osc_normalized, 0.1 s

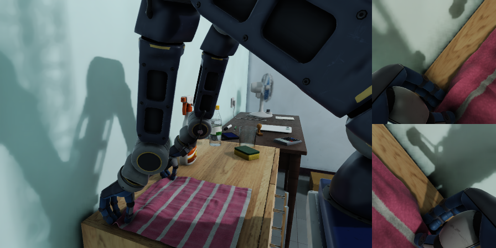R 712 -265 13, 0 0 -100, 100 3 0, 15, tips 12 24 105, 18 51 106, 3 52 105, -10 49 103. L 705 -25 13, 0 -1 -100, -100 -3 0, 17, tips 12 -21 105, 18 -51 106, 4 -51 105, -10 -51 102. Camera 348 343 352, 43 -88 -22, -90 -44 0

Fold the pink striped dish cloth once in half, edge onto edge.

[0.003, -0.002, 0.000, 0.000, 0.000, 0.000, 0.87, 0.000, 0.006, 0.000, 0.000, -0.016, 0.001, 0.000, -0.009, 0.001, 0.000, -0.011, 0.000, 0.000, 0.000, 0.000, 0.000, 0.000, 0.000, 0.69, 0.000, 0.000, 0.000, 0.000, 0.009, 0.000, 0.000, 0.009, 0.000, 0.000, 0.011, 0.000]
